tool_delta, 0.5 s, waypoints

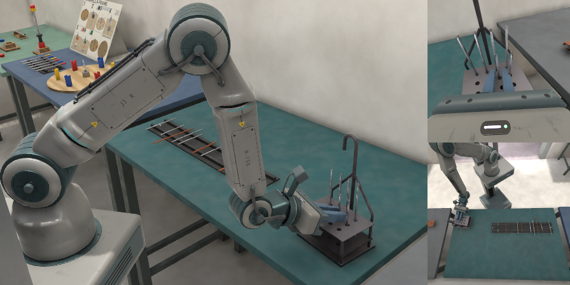R 226 634 843, 86 39 34, 37 0 -93, 13. Base. Camera 1522, -3 46 89, 100 7 0

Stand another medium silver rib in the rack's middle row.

R500490471501499493500 B500500500
